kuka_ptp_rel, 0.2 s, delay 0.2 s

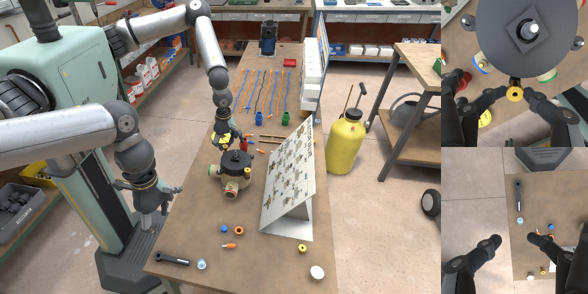R joints 123 56 -123 121 -76 12 60, 453 -300 291, 1 1 -100, -1 100 1, 36, tips 0 -28 145, 23 99 133, 0 26 147, -23 101 131. L joints 106 27 -131 102 -55 8 -148, 520 174 157, 0 1 -100, -64 -76 -1, 20, tips 0 20 145, 23 -78 145, 0 -17 147, -23 -78 145. Torso joints 820. Base. Camera 722 -618 857, -21 73 -65, 97 23 -5

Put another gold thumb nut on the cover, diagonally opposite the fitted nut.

R: GRIP(36.1)
L: PTP_REL {A1 -0.05, A2 -0.16, A3 -0.02, A4 -0.12, A5 -0.05, A6 0.06, A7 -0.15}
L: GRIP(22.2)
L: SET_thumb({thumb_x 0.0, thumb_y 1.5, thumb_z 0.5})
L: SET_middle({middle_x 0.0, middle_y -2.6, middle_z 0.5})
